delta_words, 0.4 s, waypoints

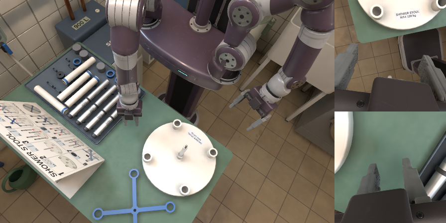R -59 891 356, 3 98 -21, -100 4 1, 37. L 356 729 332, -34 92 -21, -52 0 85, 94. Base. Camera 968, 9 90 42, 99 -10 0

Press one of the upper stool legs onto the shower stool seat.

R left 61 down 3 away 38 tipaway 19 cw 18 tipleft 3 L right 0 tipaway 0 B500500500
